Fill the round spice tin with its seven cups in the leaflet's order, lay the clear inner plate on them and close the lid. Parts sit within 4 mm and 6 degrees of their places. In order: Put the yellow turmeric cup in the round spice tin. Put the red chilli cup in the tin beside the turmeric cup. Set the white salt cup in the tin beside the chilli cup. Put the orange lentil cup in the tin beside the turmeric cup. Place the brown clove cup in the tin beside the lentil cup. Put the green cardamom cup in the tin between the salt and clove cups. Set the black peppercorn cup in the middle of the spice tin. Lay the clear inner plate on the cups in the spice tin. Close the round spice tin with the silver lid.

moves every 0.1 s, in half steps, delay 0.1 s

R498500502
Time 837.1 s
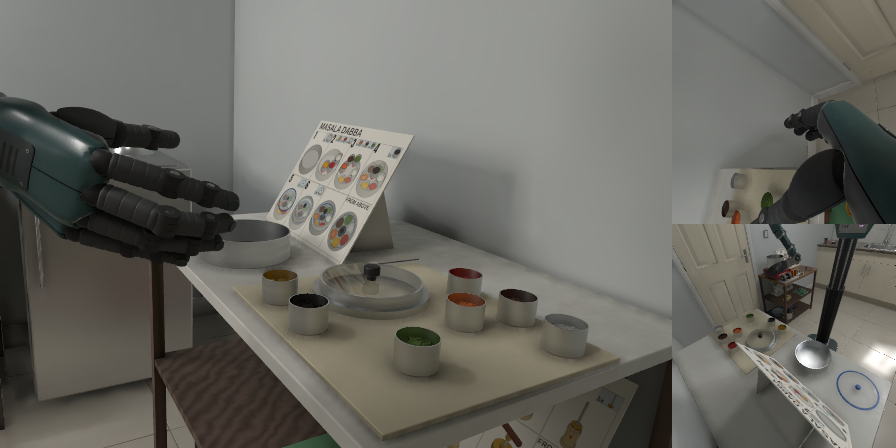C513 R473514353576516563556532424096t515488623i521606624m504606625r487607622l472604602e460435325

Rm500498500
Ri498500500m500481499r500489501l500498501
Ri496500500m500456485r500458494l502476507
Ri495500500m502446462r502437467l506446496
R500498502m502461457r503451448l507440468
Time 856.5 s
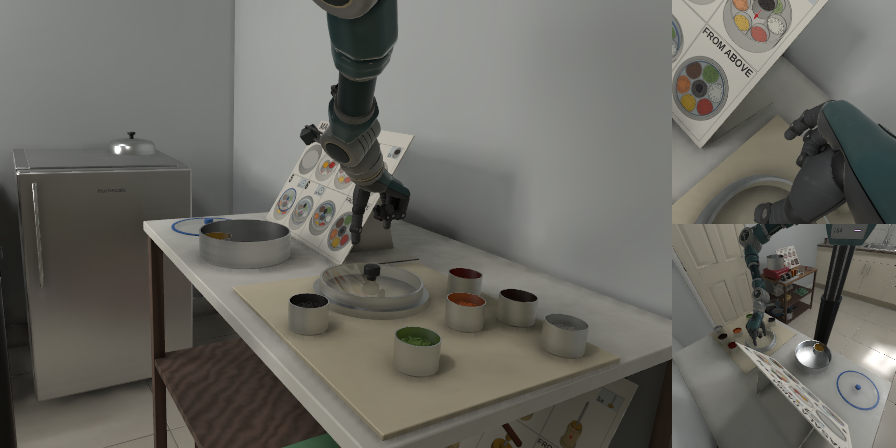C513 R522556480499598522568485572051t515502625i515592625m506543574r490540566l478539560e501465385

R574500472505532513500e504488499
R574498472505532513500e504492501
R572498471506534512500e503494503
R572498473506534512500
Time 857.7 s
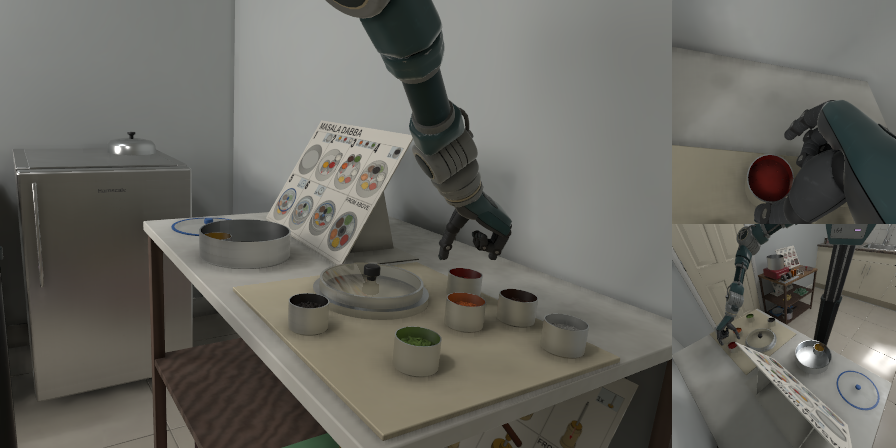C513 R561560466492593536598501520051t515502625i515592625m506543574r490540566l478539560e504463390

R496498499500500498500
hold
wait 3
R494498499
hold
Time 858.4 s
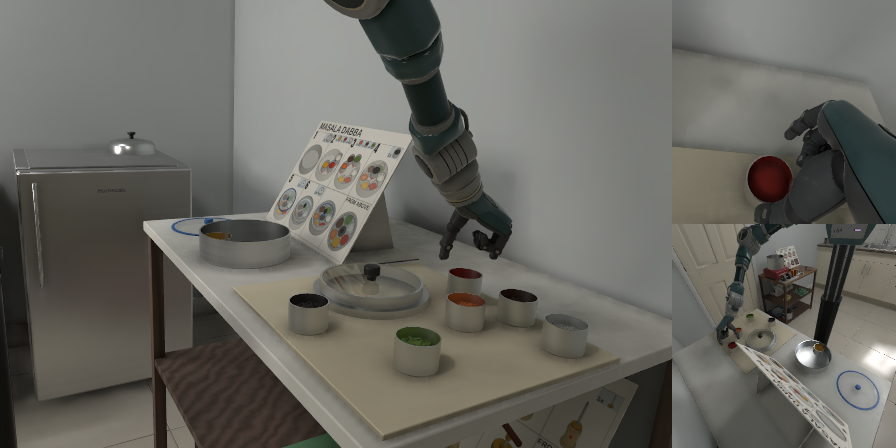C513 R561560466493593536598500520051t515502625i515592625m506543574r490540566l478539560e503464390

hold
hold
R496520501t500504500i500496500
R495540503l501500499
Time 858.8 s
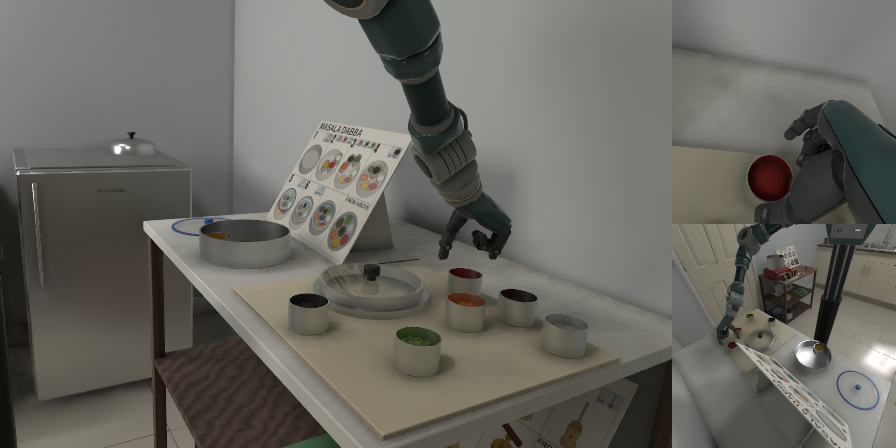C513 R561560466493593536598500520051t515502625i515592625m506543574r490540566l478539560e503464390

R493542505t500501500i500499500l501500500
R496532501t500504500i500496500
R496518499i500495500
R496506499
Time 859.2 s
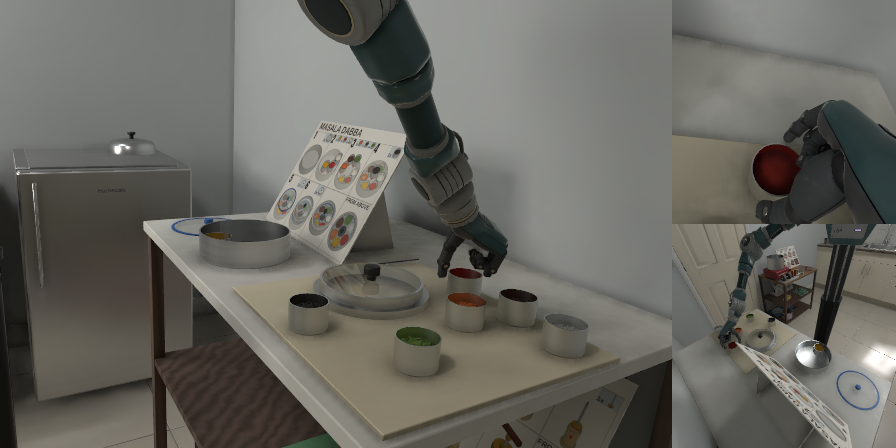C513 R561568466492593536598500520044t515506625i515587625m506543574r490540566l479539560e501470394

Rt500503500i500495500
Rt500503500i500495500
Rt500503500i500495500
Rt500503500i500495500
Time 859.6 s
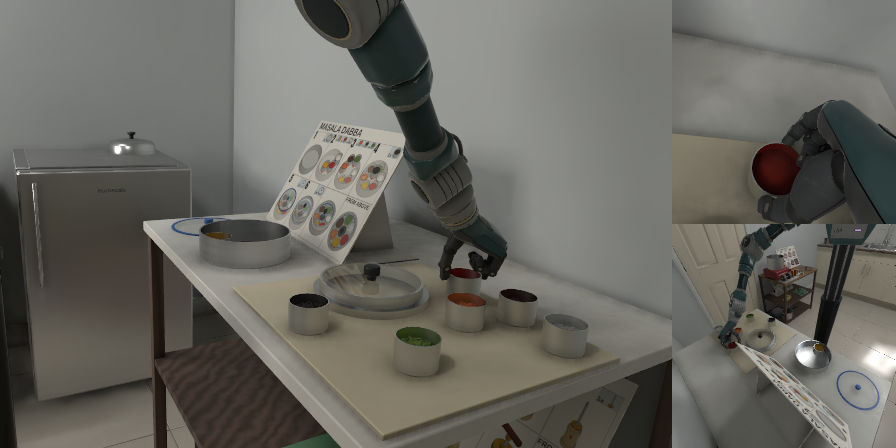C513 R561569466493593536598500520038t515510625i515581625m506543574r490540566l479539560e501471394

Rt500501500i500498500
Rt501505500i501494500m500500499r500500499l500501499
Rt501510499i501490499m500500497r500500497l500500497
R496494499t501512499i501489499
R496486501t501513499i501488498m500500497r500500497l501500497
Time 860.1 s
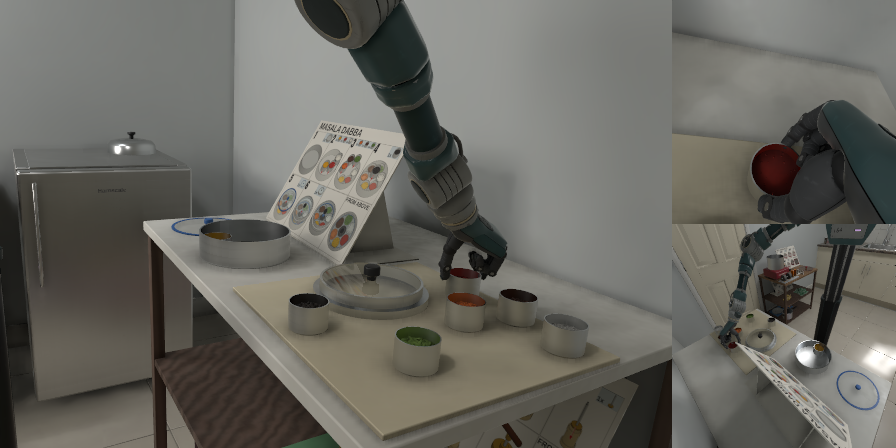C513 R561569466493593536598500520036t515510625i515579626m506543573r490540565l479539558e501471394

R491466502i501487498m500500497r500500497e512472491
R483448504m500500497r500500497l501501498e513462478
R458438513500502500500m500500497r500500497l500500498e506464464
R428442520
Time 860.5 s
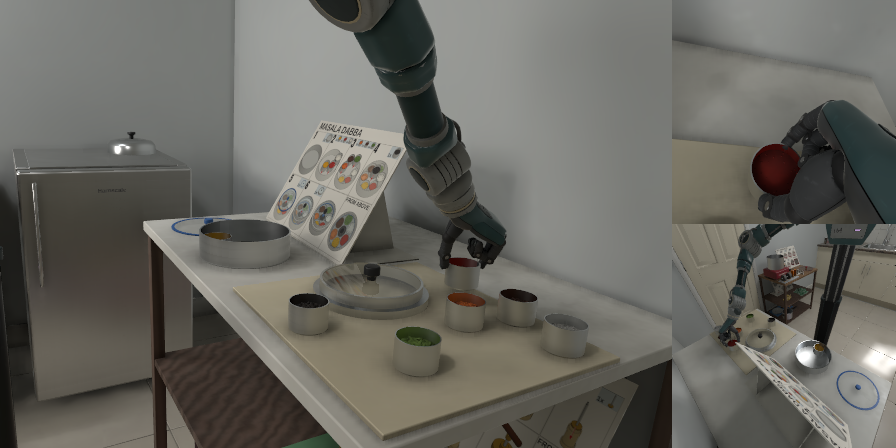C513 R560562467493593536598500520035t515511624i515578625m506543569r490540561l480539555e503466391

R407456528500502500500m500500497r500501497l500500498
R400472533500502500500
R397486536500504500500m500500497l500501498
R395494536m500501498r499501499e493520505
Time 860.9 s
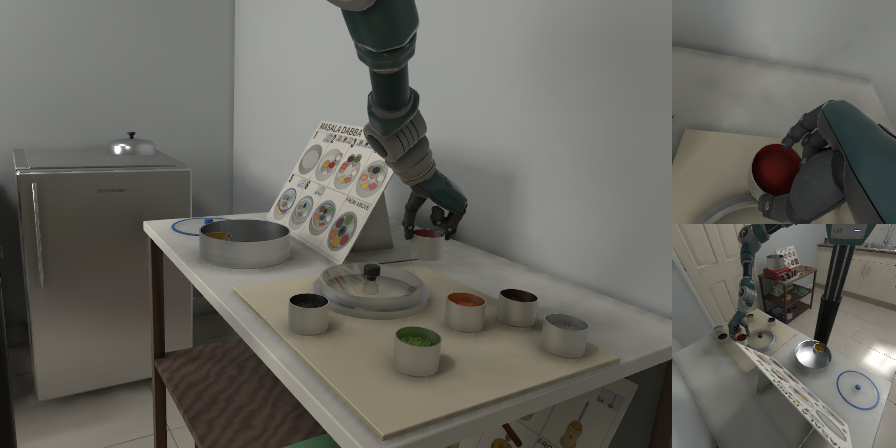C513 R542553473494593536598500518035t515511624i515578625m506544565r491541558l479539553e501463384

R393500535500502502500e493524511
R396498534500502502500e490530516
R396498534500504500500m500501499r500501499l500501499e487536520
R394500533e486540526
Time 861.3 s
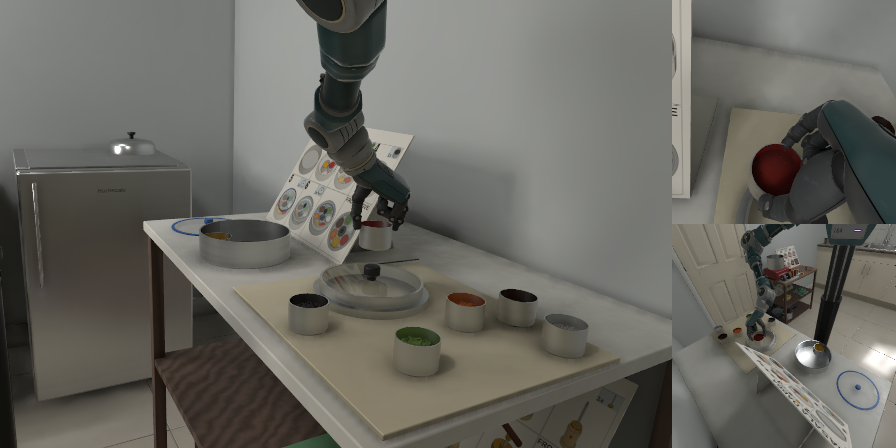C513 R520552481494593536599500515035t515511624i515578625m506544563r490542557l479540552e499469386

R394500533500502500500e483544529
R396498534500504500500e480548532
R396498534e475550537
R396500534500502500500e470552542
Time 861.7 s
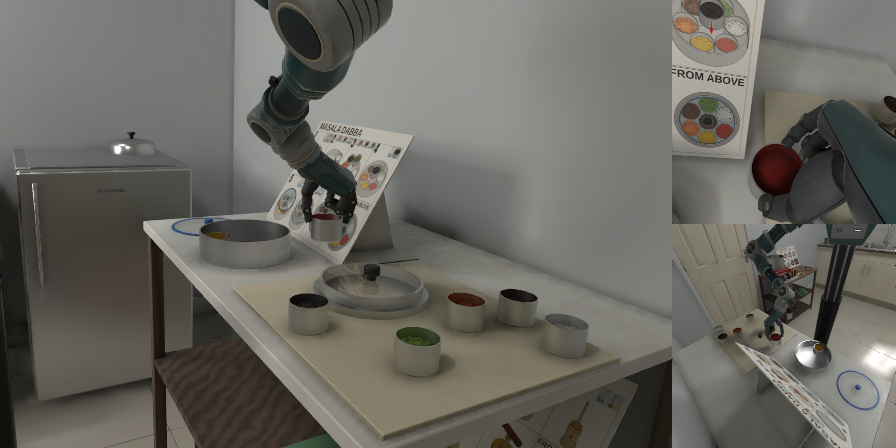C513 R498552488496593536599500512036t515511624i515578625m506545562r490542556l478541551e496479393

R395500536500504500500e465554547
R396500534e460554550
R398500534500502500500e458552550
R405504531500502500500e454548549
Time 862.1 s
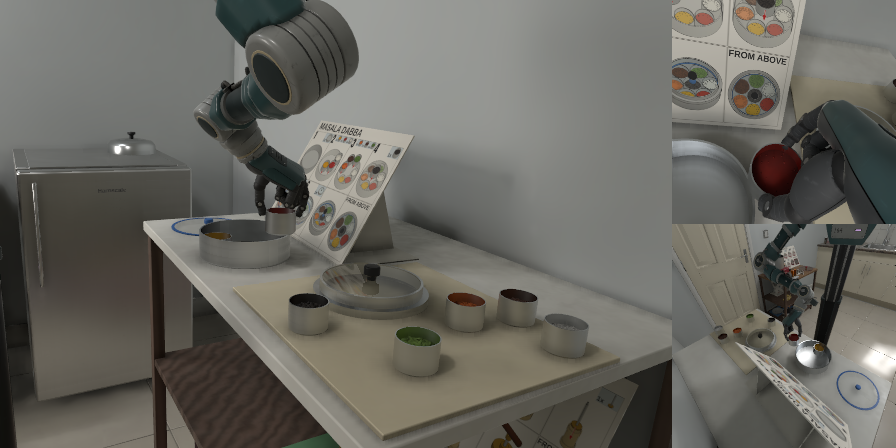C513 R476552496496593536599500510036t515511624i515578625m506545562r490542556l478541551e488490403

R425510524500502500500e460538540
R447512515500502500500e471524526
R474508506
hold
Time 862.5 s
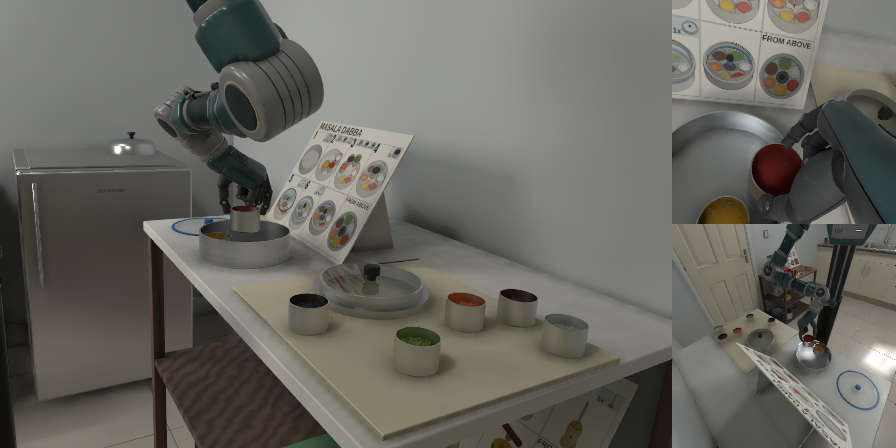C513 R460554501497593536600500508036t515511624i515578625m506545562r490542556l478541551e479499412

R498500500
hold
hold
hold
R500510500
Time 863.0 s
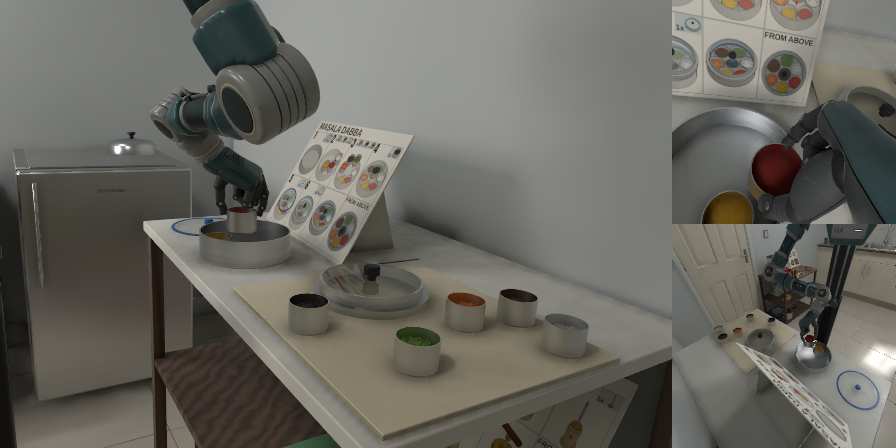C513 R459555501497593536600500508036t515511624i515578625m506545562r490542556l478541551e479499413

R502522500500500502500
R498530498
R493532494
R494536492
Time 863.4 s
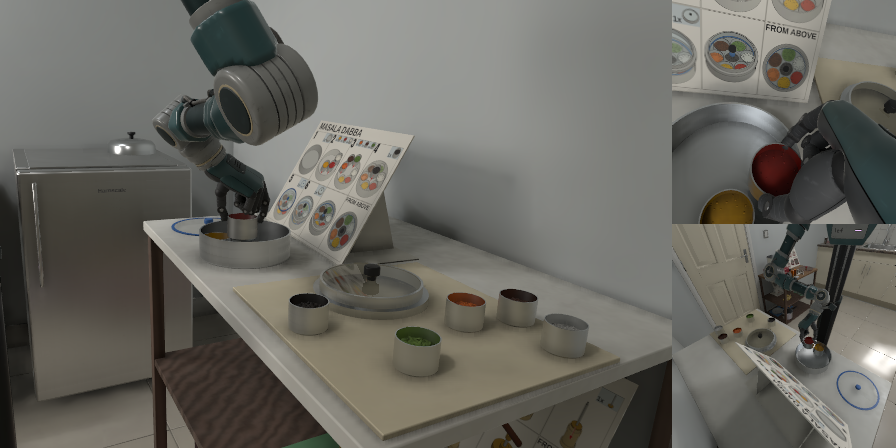C513 R459559501496593536600501508036t515511624i515578625m506545562r490542556l478541551e478500412

R495536495
R495534497e495504505
R496528499t500510499i501491499
R498518502t500503500i500497500
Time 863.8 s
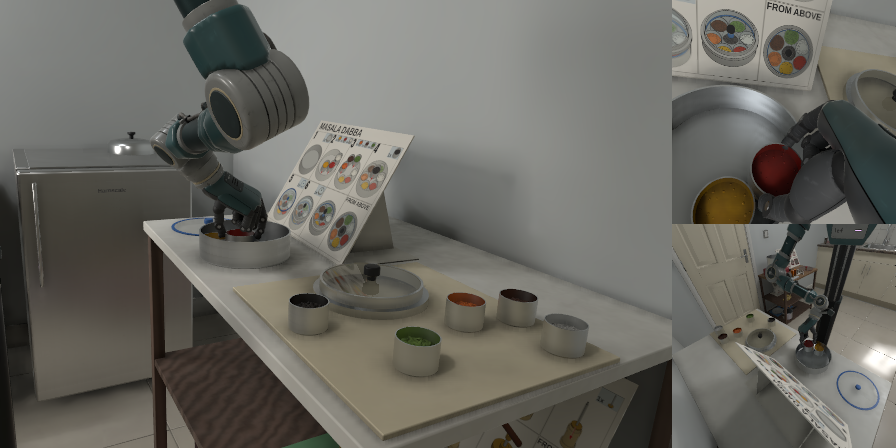C513 R458567500496593536600501508036t515511624i515578625m506545562r490542556l478541551e476501412

R498508500t500499500i500501500
R498502500t500499500i500501500
Rt500498500i500502500
Rt500498500i500502500
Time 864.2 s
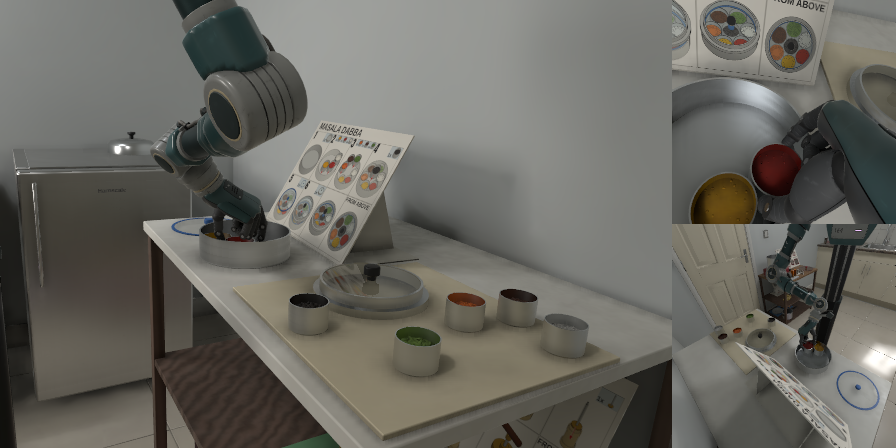C513 R459570500496593536600501508038t515509624i515580625m506545562r490542556l478541551e475502412

Rt500498500i500502500
Rt501500500i500503500m500499505r500498503l501498502
Rm500499506r500498506l500498505
Rt500501500m500500506l500499505
R498500500t500501500m500499504
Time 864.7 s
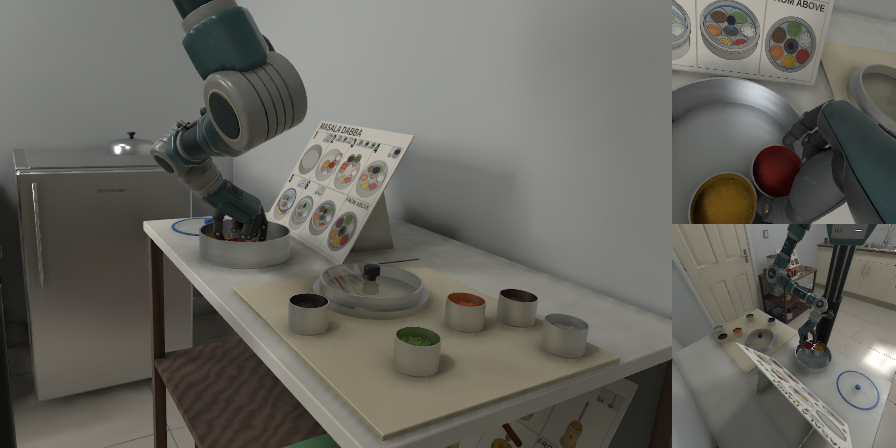C513 R459570500496593536600501508041t515508624i515584625m506544567r490541559l479539553e475502412

Rr500500502
Rm500499503r500500502l501500502
Rm500500503r500500502
Rr500500502
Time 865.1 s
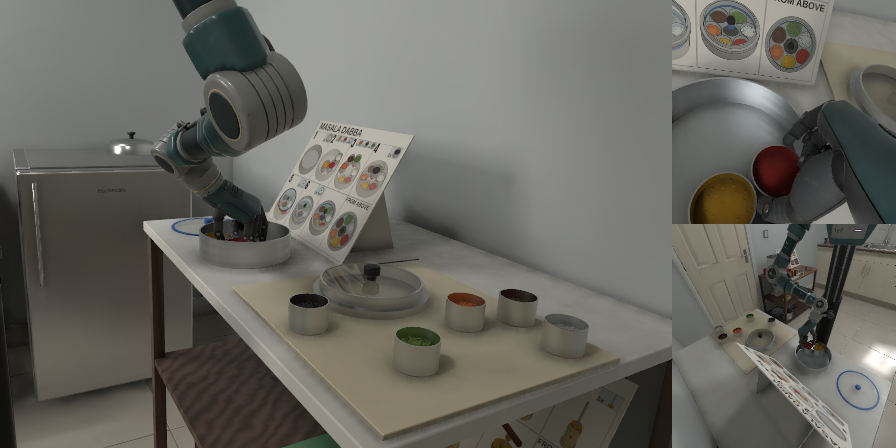C513 R459570500496593536600501508040t515509624i515584625m506543572r490540563l479539557e475502412

R498496500r500500502l500500502
R498492500
R500480498m500500501
R503460497498500500500
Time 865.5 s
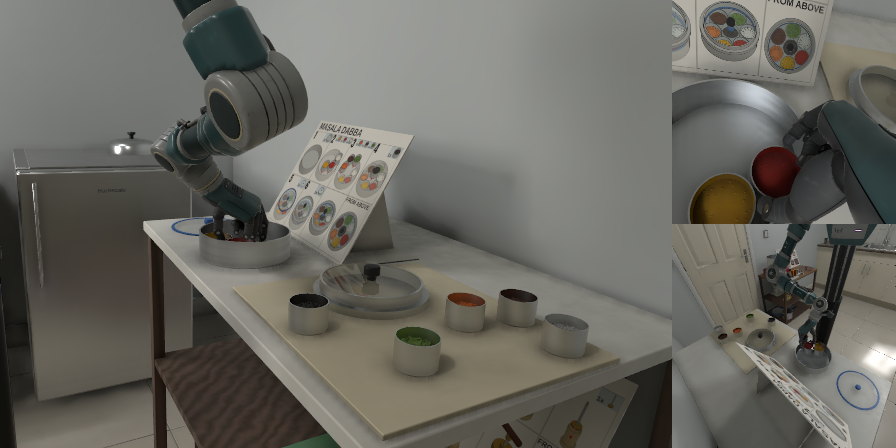C513 R459568500496593536600501508040t515509624i515584625m506543573r490540566l479539559e475502412

R519448488496498499500t500494500i500506500
R547448472493494496500t500493500i500508500e547462472
R569460456489490495500e558448460
R581474449487490495500e556444453
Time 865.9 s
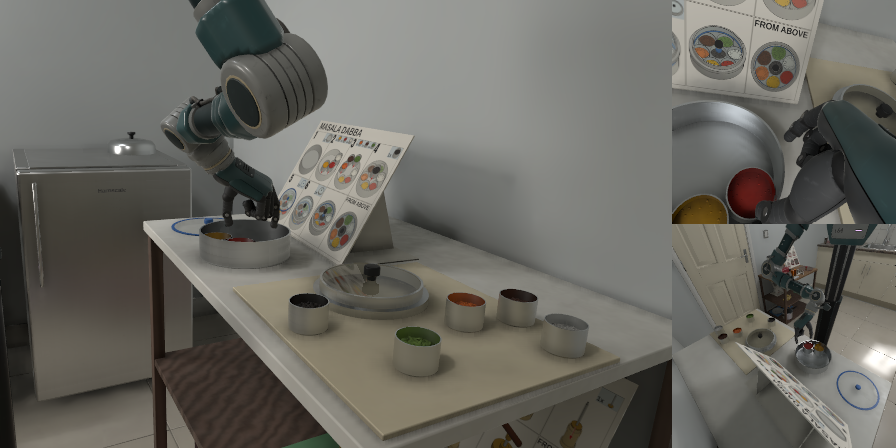C513 R466558496496595532599500511049t515503624i514591626m506543574r490540566l479539559e481497408

R584486447485490494500e548442450
R583494449485490494500e542442452
R583498449487490495500e537442453
R586498448487490493500e533442454
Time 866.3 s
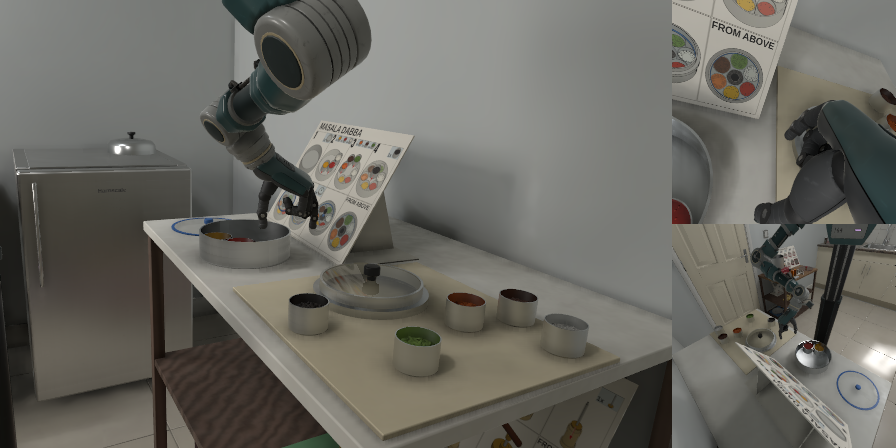C513 R485556484498598521598498519051t515502624i514592625m506543574r490540566l479539559e492485398

R586498446485490493500
R584498445485490494500
R584498447487490495500
R586498448487490495500
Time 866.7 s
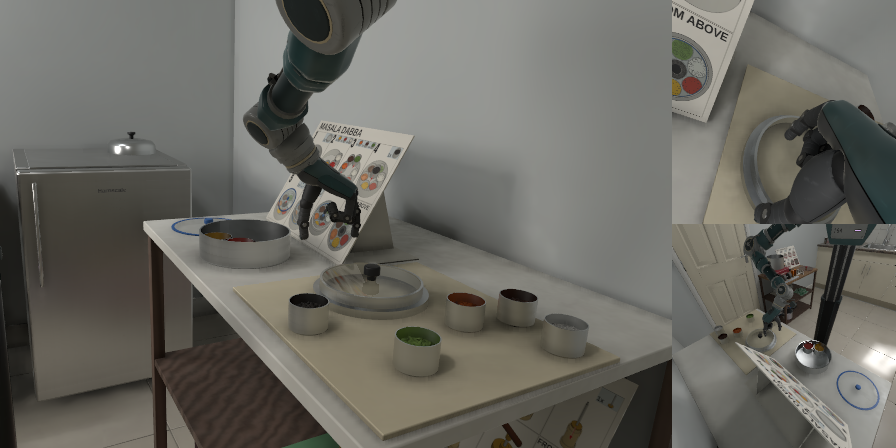C513 R504555471501599511596496527051t515502624i514592625m506543574r490540566l479539559e498473388

R584500447485490494500e514450473
R584500447485490493500
R584498447487490493500
R584498445487488495500
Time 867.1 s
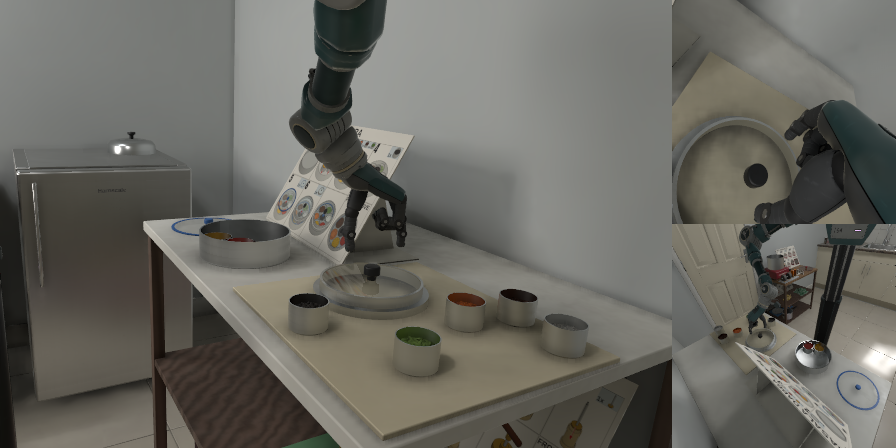C513 R523556459505600500594496535051t515502624i514592625m506543574r490540566l479539559e500463382

R584498445487488495500
R584498447487490493500
R584498447485490493500
R584498447485490493500e506480499
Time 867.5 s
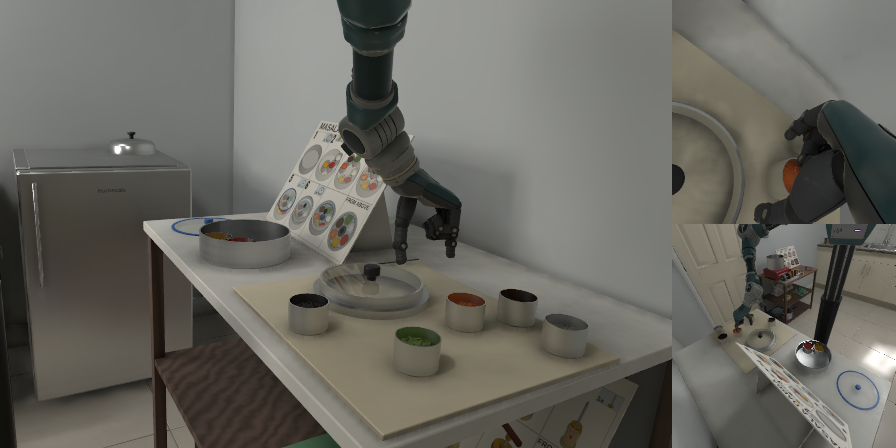C513 R542556447509599491590496543051t515502624i514592625m506543574r490540566l479539559e501457378

R584498447487490495500
R584498447487490495500
R584500445487490493500
R584498447485490493500
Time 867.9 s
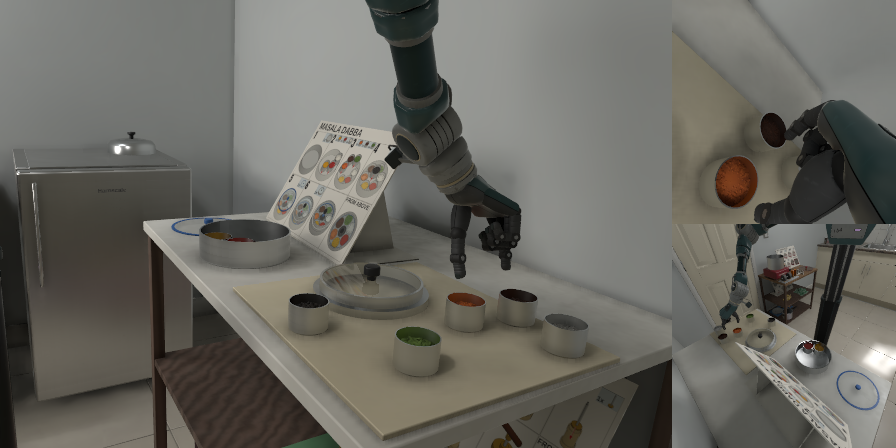C513 R561556435514597481587497550051t515502624i514592625m506543574r490540566l479539559e502453378

R581500449485490493500
R579504450487490493500
R565510457489492495500
R546516471493494496500
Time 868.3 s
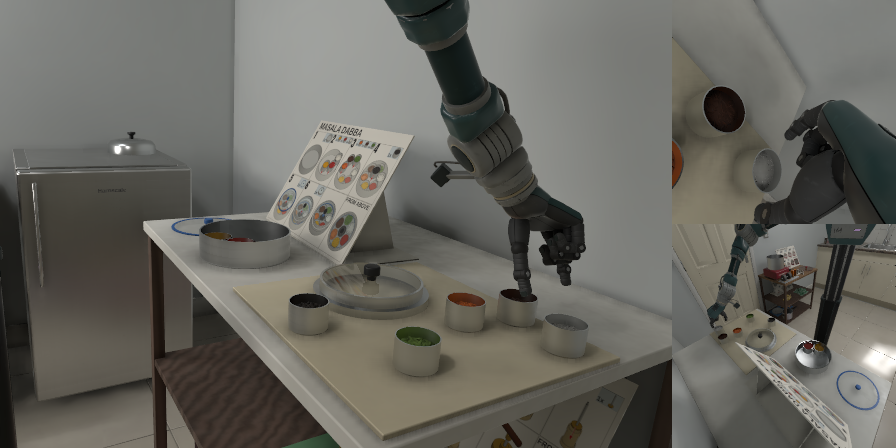C513 R579557423519594473583499556051t515502624i514592625m506543574r490540566l479539559e503455381

R524514485497496497500
R506506493
hold
hold
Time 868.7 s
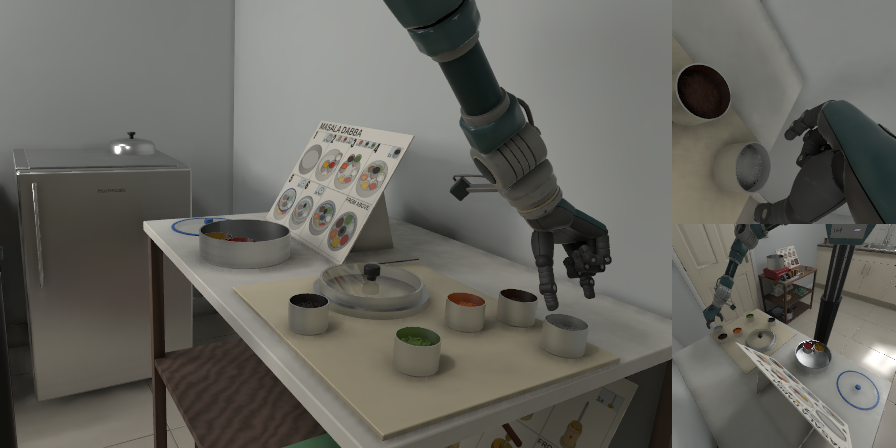C513 R584559420521593471581500558051t515502624i514592625m506543574r490540566l479539559e504457386

hold
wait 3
R491520502t500504500i500496500
R491538502e500530529
R493542503t500501500i500499500e501532533
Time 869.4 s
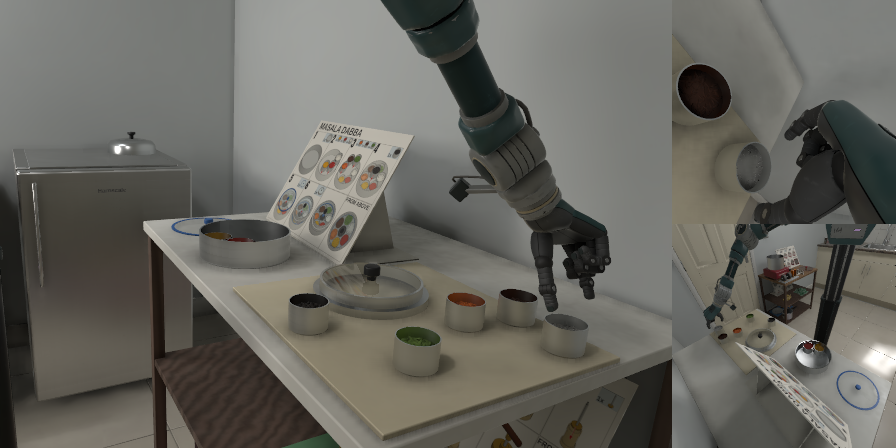C513 R584561420521593471581500558050t515503624i514591625m506543574r490540566l479539559e504459386

R498530502t500502500i500498500
R494518501t501506500i501494500m500500499r500500499l500500499
R494506499t500504500i500496500m500500501r500500501l501500500
R496500499t500504500i500495500r500500501l500500501
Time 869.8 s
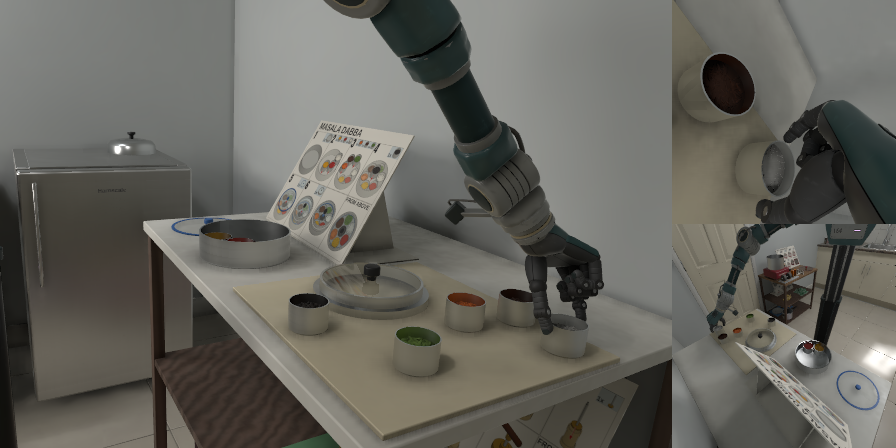C513 R584569421521593471581500558043t515507624i515586625m506543574r490540565l479539559e504464391

Rt500504500i500495500m500500501
R496498501
Rt500504500i500495500
Rt500501500i500498500m500500499
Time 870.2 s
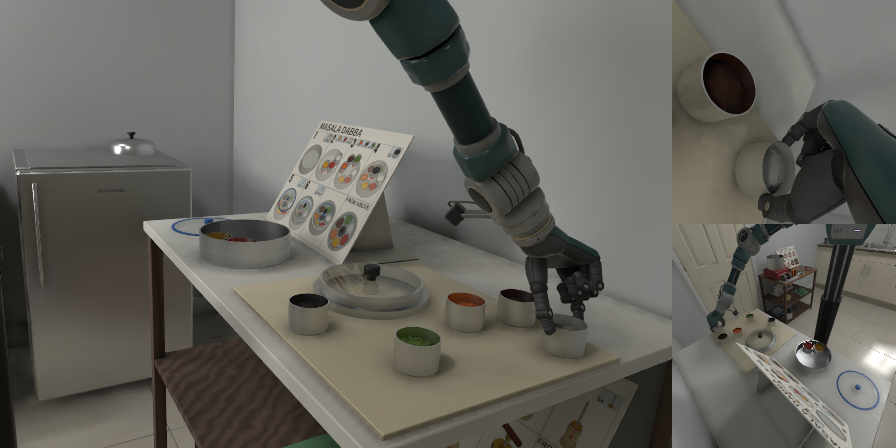C513 R584569421521593471581500558035t515512624i515580626m506543575r490540566l478539560e504464391

Rt500505500i500494500m500500498r500500498l501500498
Rt500510499i501490499m500500497r500500497
Rt501511499i501489499m500500497r500500497l501500497
R496496499t501513498i502487498m500500497r500500497
R496492499m500500497r500500497l501500497
R491476502i501487498m500500497r500500497
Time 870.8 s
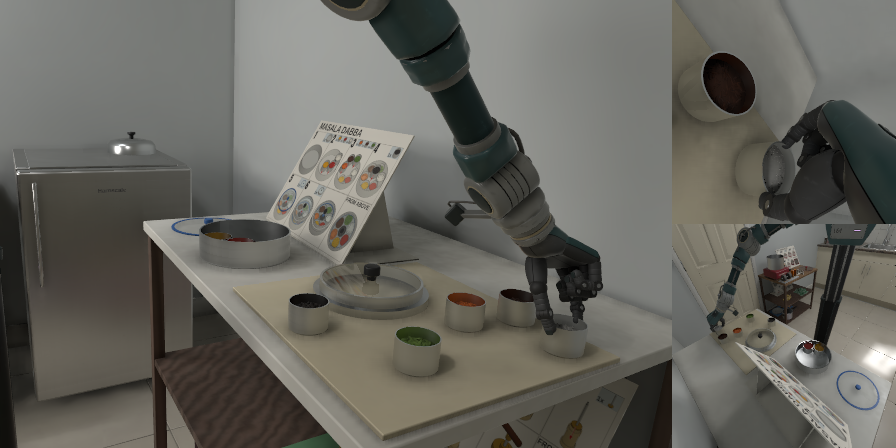C513 R584569420521593471581500558033t515513624i515579626m506544571r490540563l479539557e504464391

R488454506t501512499m500500497r500500497l500500498
R474440517500496500500m500500497r500500497l500500498
R449436534500492500500
R427446549500488500500i501488499m500500497r500501498l500501498
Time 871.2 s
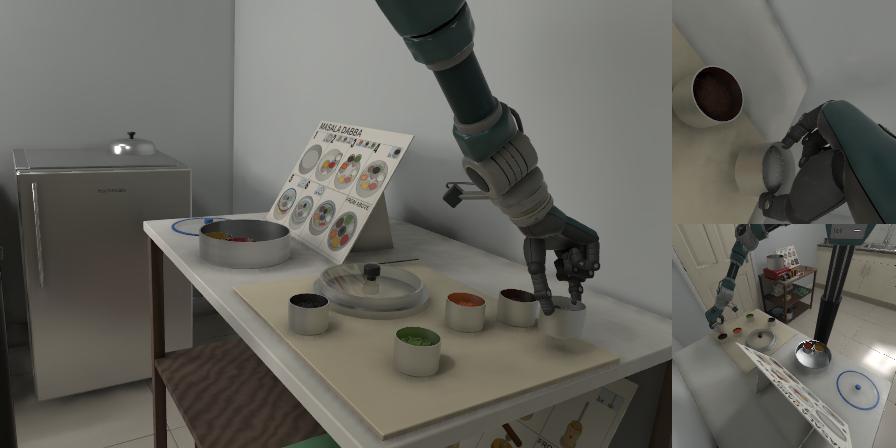C513 R582561422522593471581500559034t515512624i515578625m506544567r490540559l479540554e504457385

R416464561500486500500
R411482566500486502500
R411492566500486502500t500513499m500501498r499501499l500501499
R412498564500486500500e501502504
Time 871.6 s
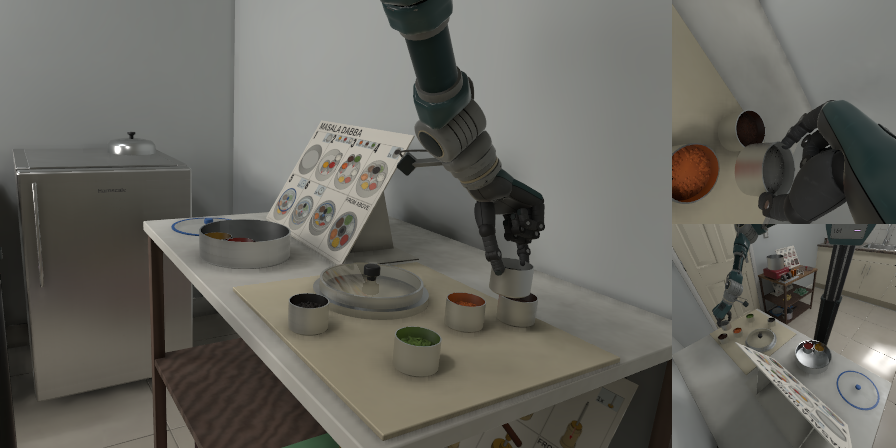C513 R565552435524593473575500567034t515512624i515578626m506544564r491541557l479540552e503452378

R411498566500484500500
R411498566500484500500i501488498r500501499l500501499
R409500565500486500500
R409498565500486500500
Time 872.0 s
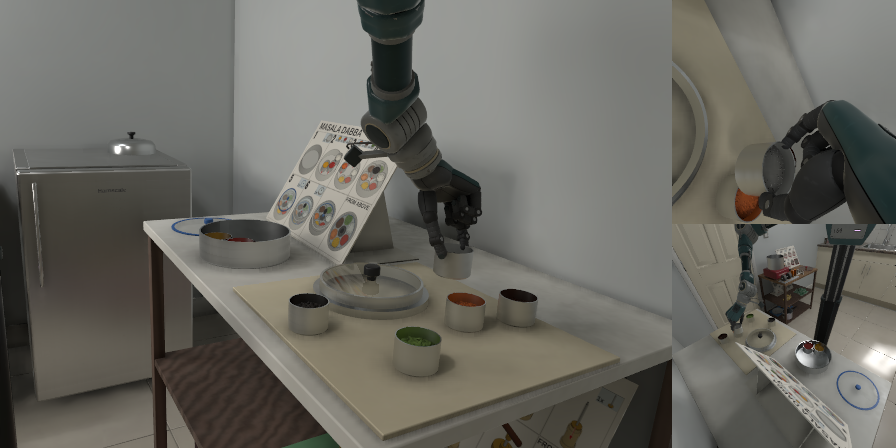C513 R547552449528593476567500575034t515513624i515579626m506545562r490542557l478542551e503454380

R411498566500484502500e504522528
R411500566500484502500e505524532
R411498566500486500500e504528536
R410498563500486500500e501532539
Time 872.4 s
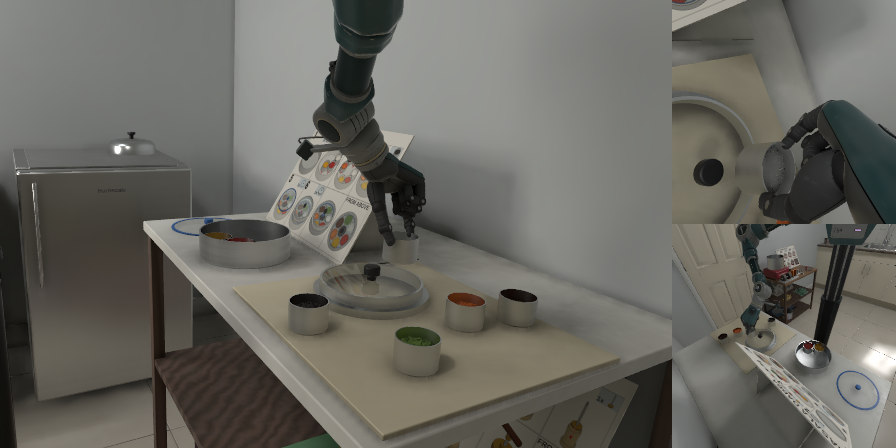C513 R528552464530593479558500582034t515513624i515578625m506545562r490542556l478542551e504459386

R409498565500486500500e498536543
R411500566500484500500e497536549
R411498566500484500500e496536552
R412498564500486500500e493538556
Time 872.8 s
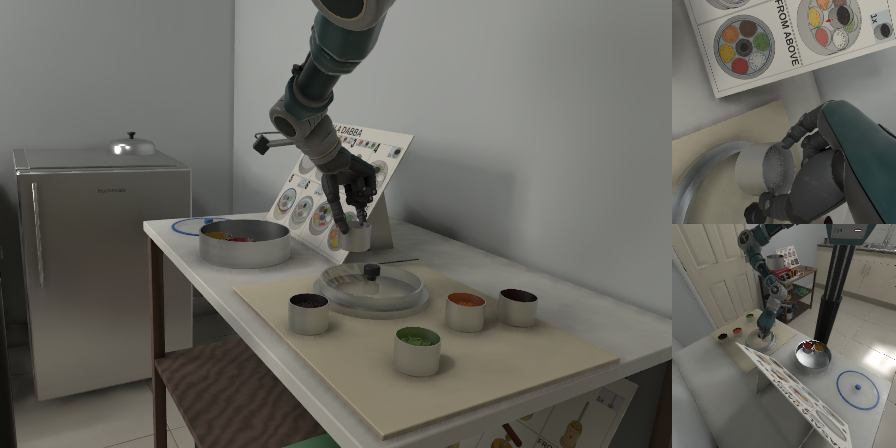C513 R509552478532593482549500587034t515512624i515578625m506545562r490542556l478542551e503467395

R410498563500486500500e489540559
R411498566500484500500e486538562
R411500566500484500500e483536566
R413500564502486500500e479536567
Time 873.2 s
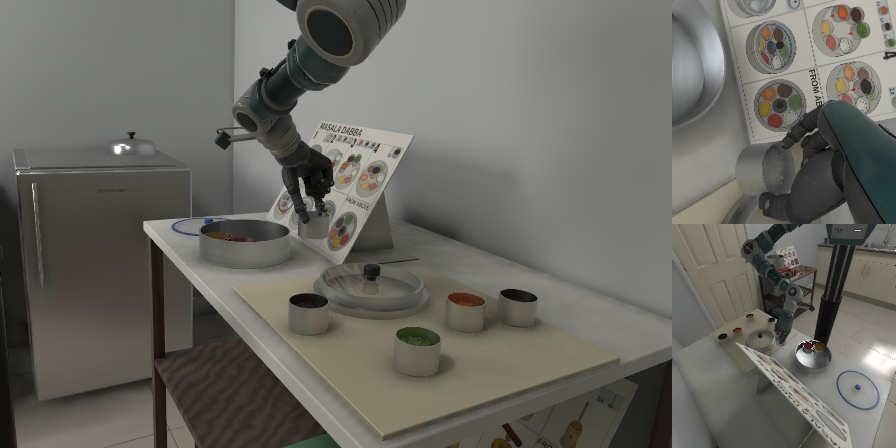C513 R491552493534593486538500592034t515513624i515578625m506545562r490542556l478542551e501476409

R414502562502486500500e475534566
R424506552500488500500e474530558
R444512538500490500500e478522544
R468512521
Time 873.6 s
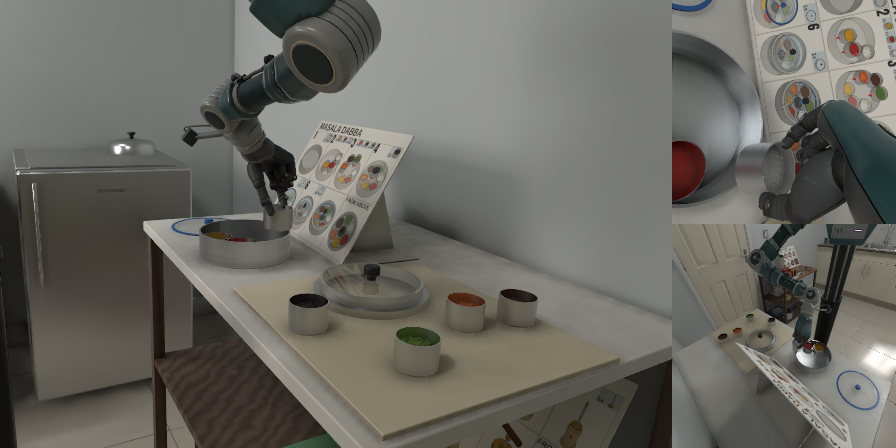C513 R473553507535593489529500596034t515513624i515578625m506545562r490542556l478542551e496483423

R486504509
R496500501
hold
hold
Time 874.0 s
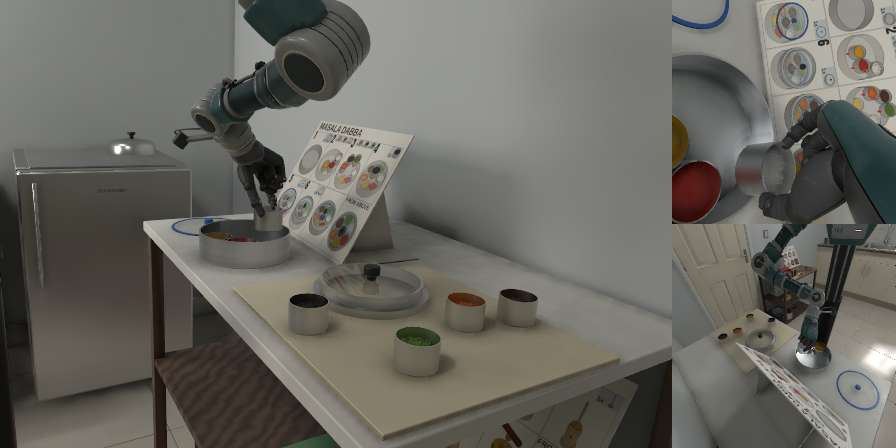C513 R469555510535593490527500596034t515513624i515578625m506545562r490542556l478542551e494485427

hold
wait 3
R500510502
R499522504498500500500
R500530500
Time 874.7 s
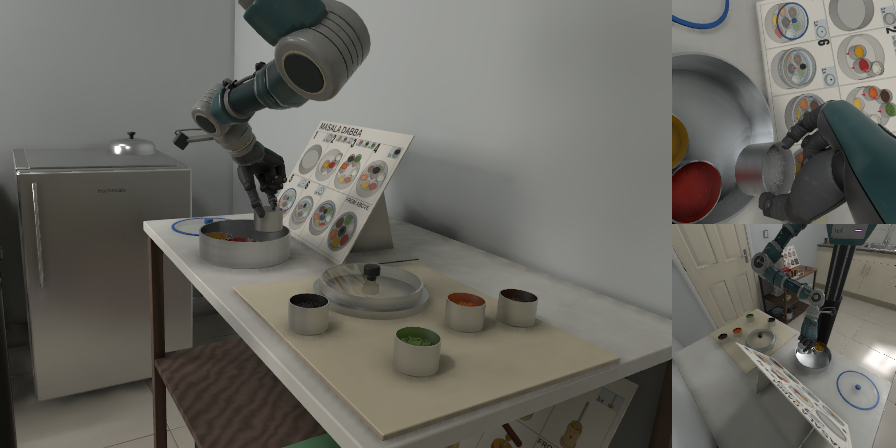C513 R470555510535593490527500596034t515513624i515578625m506545562r490542556l478542551e494486427

R499532496
R500536492
R499538494
R498534498
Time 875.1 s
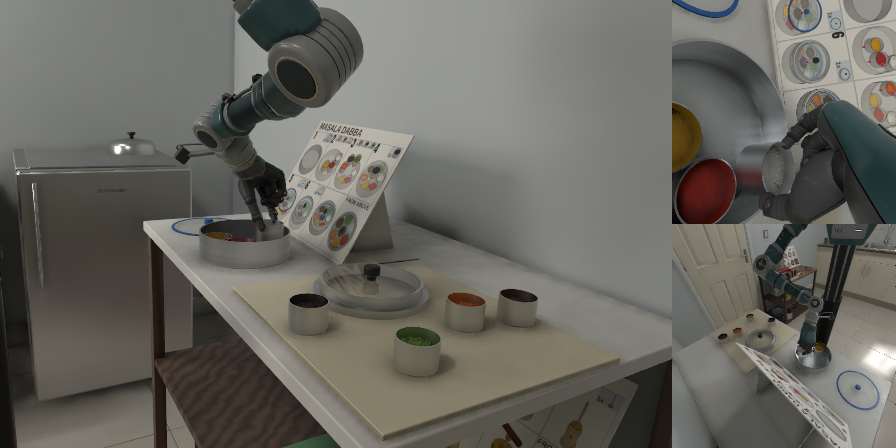C513 R470563509535593489527501596034t515513624i515578625m506545562r490542556l478542551e492488426

R498530500t500509499i501491499r500501500e492506506
R498520500t500503500i500497500r500501500
R498508500t500499500i500501500r500499500
Rt500499500i500501500r500499500
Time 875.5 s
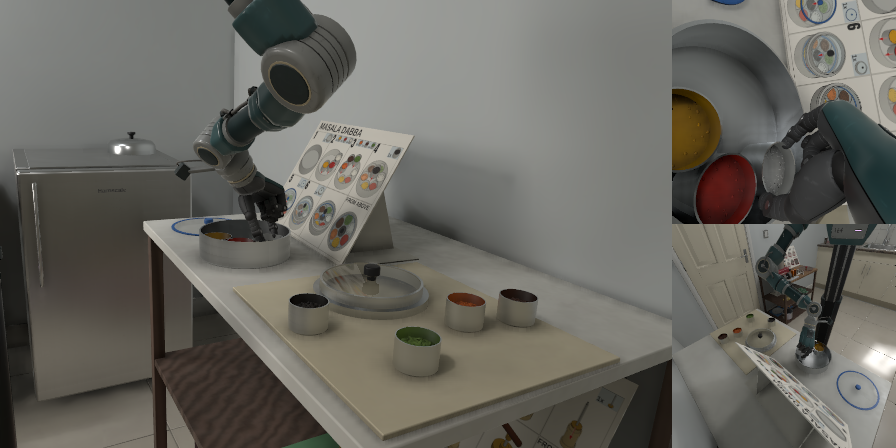C513 R471569509535593489527501596035t515512624i515579625m506545562r490543556l478542551e490490427

Rt500498500i500502500
Rt500498500i500502500
Rt500497500i500503500
Rt500499500i500503500m500499503r500499502l500499501
R498496502m500499506r500499506l501497503
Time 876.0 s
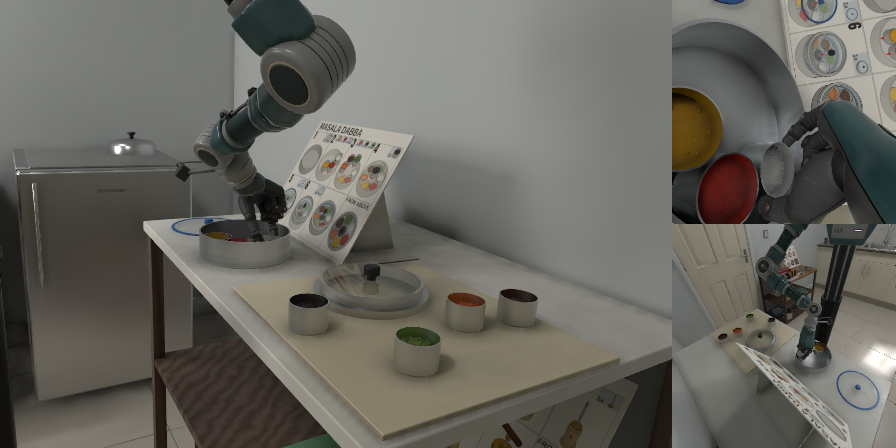C513 R470570509535593490527501596040t515509624i515582625m506545562r490542556l478542551e490490427

R498488502m500500506l500498504
R498470500m500500506l501498504
R501452496t500497500i500503500m500500506r500500502l501499505
R519444480t500493500i500508500r500500502
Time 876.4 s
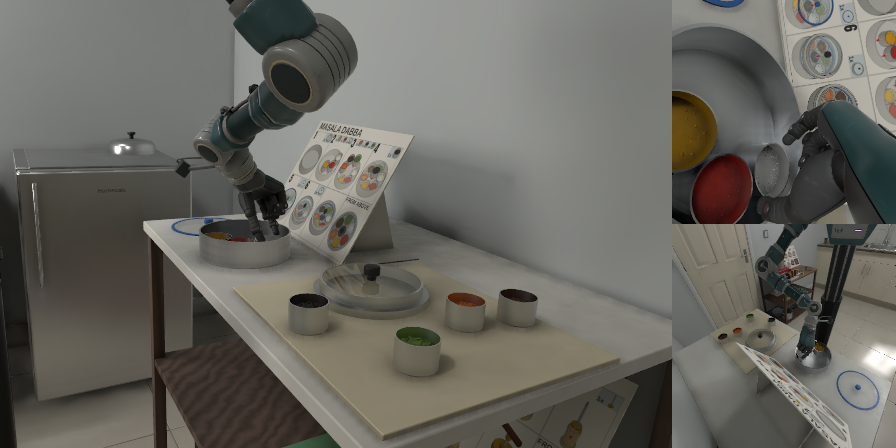C513 R470567509535593490527501596040t515509624i515584625m506544569r490541562l478539555e491489426

R541446462498504500500r500500502l500501503e540460458
R562464446500506500500m500500501r500500502l500500501e540456443
R572484438500506500500r500500502l500500501e532458431
R574494435500508500500e527458428
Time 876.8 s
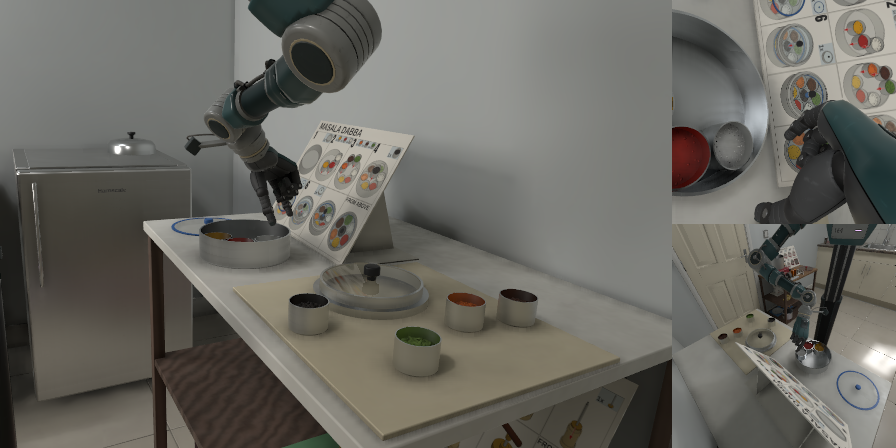C513 R479556501535593489529501596051t515502624i515592625m506544574r490541564l479539559e498481418

R574498435500508500500e520458431
R574500435500508500500r500499501e516458432
R574500435500506500500e513456435
R574498435500506500500e510456439
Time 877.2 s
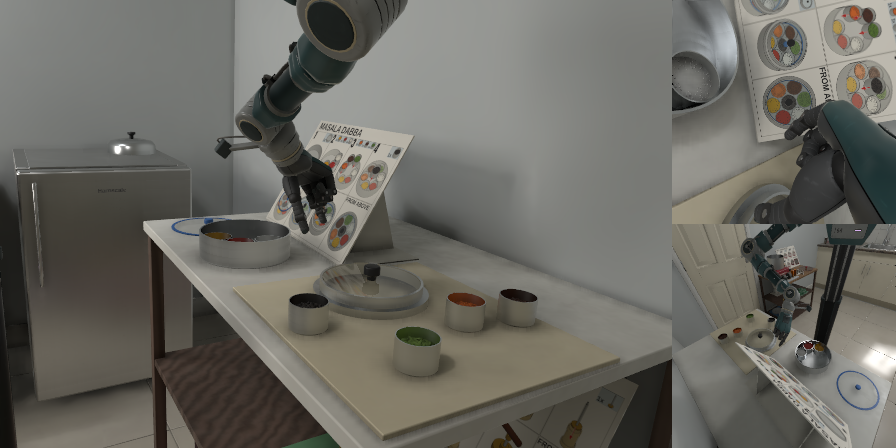C513 R496555487534593487534501594051t515502624i515592625m506544574r490541566l479539559e502473402

R575498433500508500500e505458442
R575500433500508500500e500460445
R574500435500506500500e499460451
R574500435500506500500e498462454
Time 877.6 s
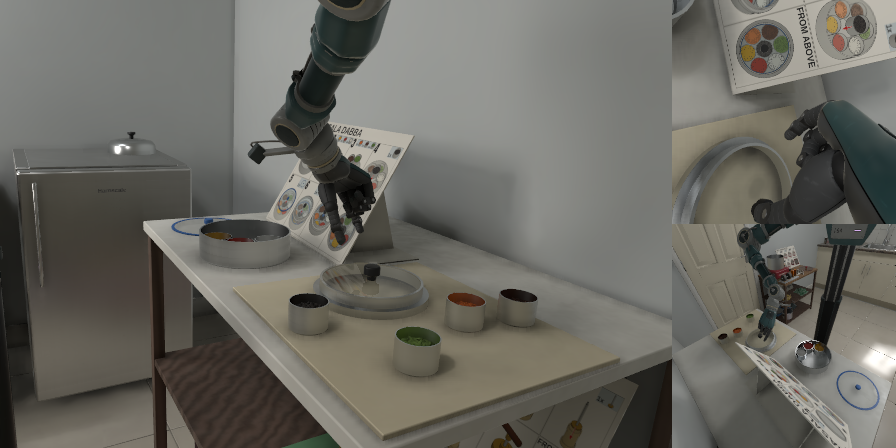C513 R512555472533593486539501592051t515502624i515592625m506544574r490540566l479539559e503463390

R574498435500508498500e497464458
R574498435500508498500
R575498433500508500500
R575498433500508500500
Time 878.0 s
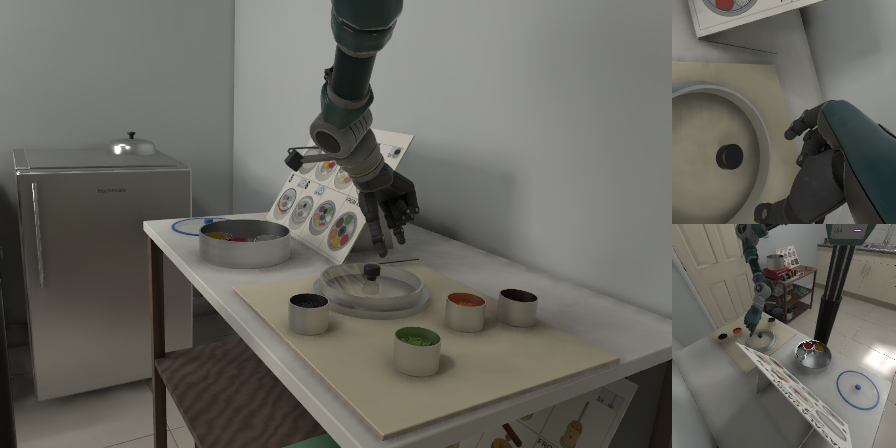C513 R529555458532593484544500590051t515502624i515592625m506544574r490540566l479539559e503456381

R574500435500506500500
R572504438500506500500
R567508441500506500500
R549514456500506500500
